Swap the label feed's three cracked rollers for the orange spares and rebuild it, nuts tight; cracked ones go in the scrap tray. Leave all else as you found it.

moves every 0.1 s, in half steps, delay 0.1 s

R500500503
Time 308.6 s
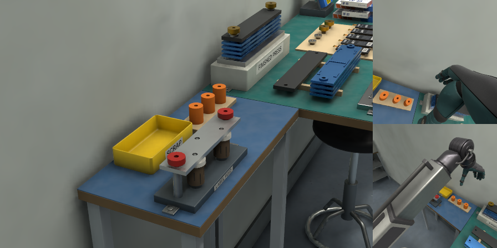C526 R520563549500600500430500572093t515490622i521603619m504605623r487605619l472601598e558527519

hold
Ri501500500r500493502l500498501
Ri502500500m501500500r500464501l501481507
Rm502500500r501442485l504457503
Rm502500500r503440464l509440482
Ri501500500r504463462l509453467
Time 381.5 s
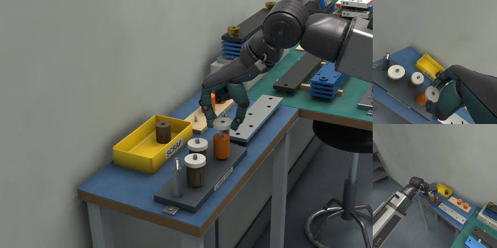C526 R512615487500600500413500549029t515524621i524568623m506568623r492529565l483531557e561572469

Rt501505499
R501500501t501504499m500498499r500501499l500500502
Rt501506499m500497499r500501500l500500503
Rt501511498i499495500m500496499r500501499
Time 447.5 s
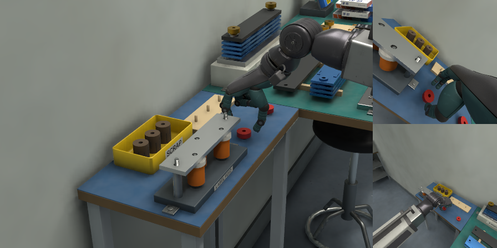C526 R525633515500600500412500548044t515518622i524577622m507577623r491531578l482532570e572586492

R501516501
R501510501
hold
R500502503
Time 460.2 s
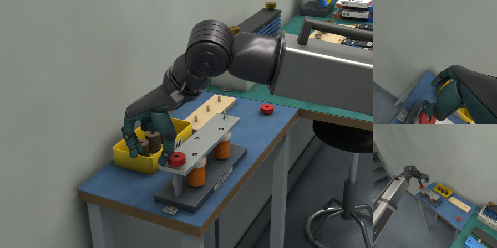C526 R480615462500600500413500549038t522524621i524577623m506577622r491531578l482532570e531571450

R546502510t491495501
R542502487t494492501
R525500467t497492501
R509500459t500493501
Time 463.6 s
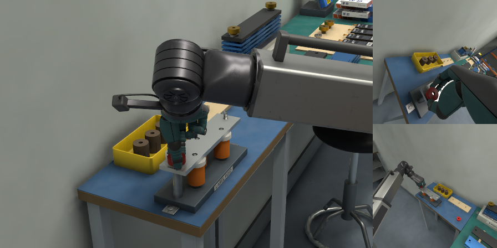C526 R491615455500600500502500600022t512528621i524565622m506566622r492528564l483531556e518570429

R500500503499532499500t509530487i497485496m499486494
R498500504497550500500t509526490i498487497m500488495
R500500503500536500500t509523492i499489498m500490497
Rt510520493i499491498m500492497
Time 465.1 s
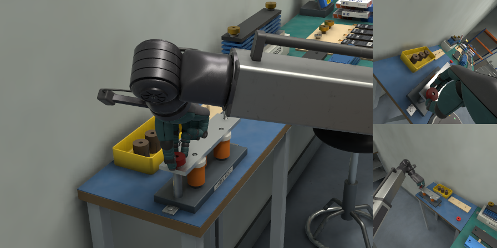C526 R491615456500600500528500596027t515526622i524567623m506568623r492529565l483531557e511570429

R500500503499460501500t498499500i500502500m500502500
R501500501500430500500t499496499i500504500m500504500
R503498503500418500500t499492499i500507500m500507500r500500503l500499504
R500498503500416500500t501492500i500509500m500509500r500499506l500499507
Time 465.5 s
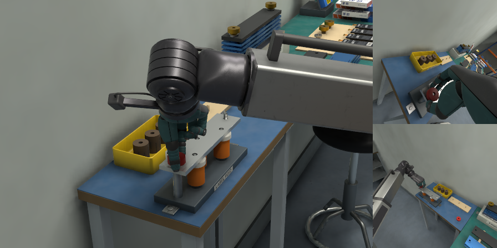C526 R491615455500600500492500600033t513523622i524571623m506571623r492529565l483531557e523570430

R501498501500414500500r499502510l500500506
R501498501500414503500r499502507l500501508
R501498504500416503500t501499500r499502506l499502507
R500498503499424501500r500501503l499501506
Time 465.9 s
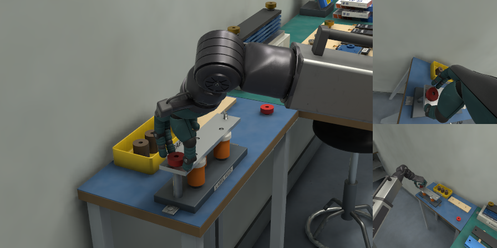C526 R491615456501600500428500569047t514516622i524578623m506579623r491531576l482531567e537571439

R500498503499454501500l500501502
R500498503500486503500l500501502
hold
hold
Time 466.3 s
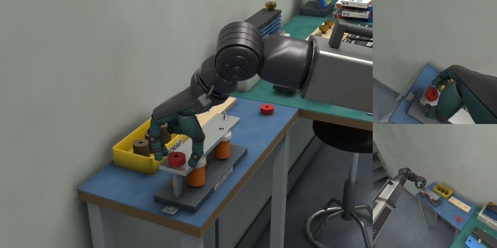C526 R491615456500600500415500553048t515516622i524579623m506579623r491531578l482532569e540571443

Rt500502500i500498500m500498500
Rt500505500i500494500m500495500
Rt500508500i500491500m500492500
Rt500510500i500490500m500490500
Rt500509500i500495500m500495500
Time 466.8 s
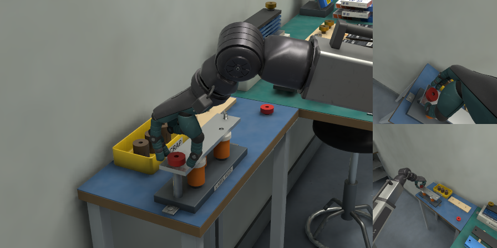C526 R491615456500600500415500553035t515522622i524571623m506572623r491531578l482533570e540571443

Rt500503500i500496500m500496500
Rt500499500i500499500m500499500
Rt502519493i499488497m499489496r500499497l501499499
R500500503500508500500t505535483i497480494m499482492r500499496l501499496
R501500501499542499500t505537481i497479493m499481491r500499496l502499496
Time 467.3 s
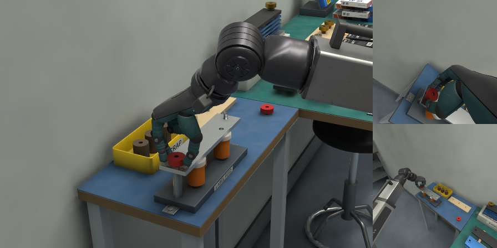C526 R491615456500600500416500554024t515527621i524566623m506566622r491531577l482532569e540571442

R501500501499574499500t505535483i497481494m500482492r500499496l502500496
R501500504500588500500t507531485m500483493r500499496l501500496
R500500503500590500500t509527489i497484496m499486495r500499496l501499496
R500500503501590499500t512520493i497489498m499490497r500499496l501499496
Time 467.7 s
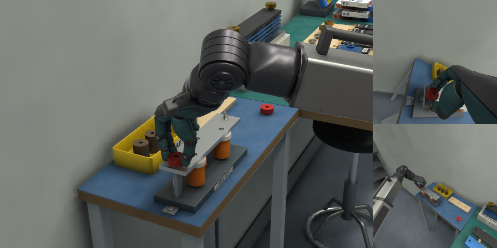C526 R491615456499600499456500590020t508530620i525564622m507566622r492530572l483531563e529571432

R500500503501582499500t514514496i498492499m499492498r500499496l501500496
R499500501500548500500t516510497i498494498m500495498r500499496l500500497
R499500501499516499500t514507499i498495499m499496499r500499496l500500498
Rt513504500i498496499m500498499r500500496
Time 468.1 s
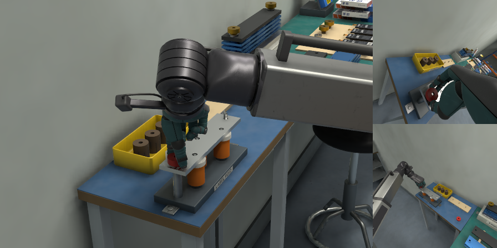C526 R491615456499600501502499600021t506530620i525566623m506565622r492528568l483531558e519571429

Rt511502500i499496499m500501500r500501498l500500501
Rt510501500i499497499m500502500l500500503
Rt509501500r500501502l500500505
Rt505506499i499494499r500501502l500500505
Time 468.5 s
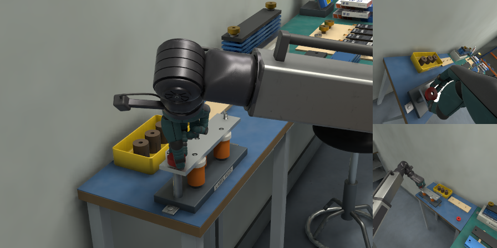C526 R491615456500600500503500600025t514527622i524567623m506566622r492529567l483531559e518570429

Rt504513496i499491498m500496499
R497500503499506501500t504522492i498486497m500491497r500500499l501501501
R497500503499530501500t504527489i498483496m500488496r500500496l501500498
R497500503500548500500t505526490i498484496m500490496l501500497
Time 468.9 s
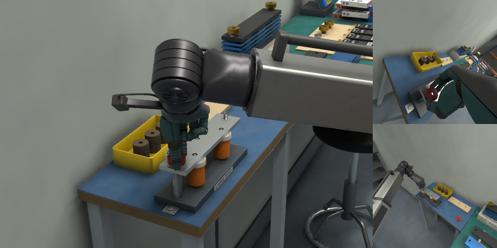C526 R491615456500600500509500600023t515528621i523566623m506565622r492530569l483531562e515570429

R497500503500534500500t506525491r500499496l501500497
Rt508521493i498488497m499491497r499499496
Rt510517495i498490498m499493498l501500499
Rt511512497i499493499m500495499
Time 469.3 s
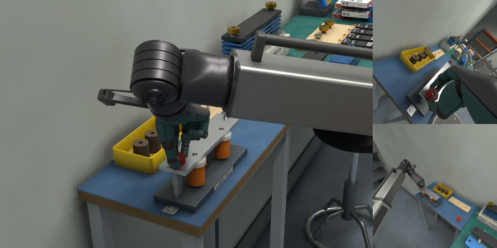C526 R491615456500600501528499596022t510528621i524565623m506565622r492529565l483531558e511570429

Rt510509498i499494499m500497499r500500498
Rt508507499i499495499m500498500
Rt506505499i499496499m500499500r500501499l501500502
Rt505504499i499497499r499501502l501501504
Rt503503500i499498500m500499500l500500502
